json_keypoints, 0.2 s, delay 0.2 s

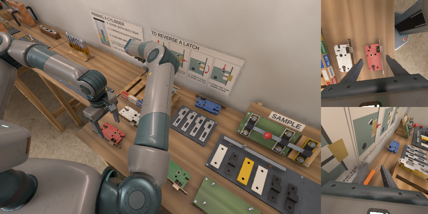R 733 -310 913, -12 -78 -62, -99 15 0, 47. L 369 -44 913, -5 3 -100, -87 48 6, 88. Base. Camera -2 -299 1537, 62 4 -78, 5 -100 -1
{"right": {"points": [746.9, -216.3, 986.9, 766.2, -314.6, 912.7, 699.4, -304.7, 912.9]}, "left": {"points": [375.4, -47.6, 1033.1, 322.0, -17.8, 916.5, 416.2, -70.1, 910.0]}, "base": [0.0, 0.0, 0.000]}

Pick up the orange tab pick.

{"right": {"points": [748.6, -217.3, 940.5, 767.3, -316.5, 867.2, 700.2, -305.6, 866.9]}, "left": {"points": [375.1, -45.0, 986.4, 322.2, -16.7, 869.3, 416.9, -68.3, 863.9]}}
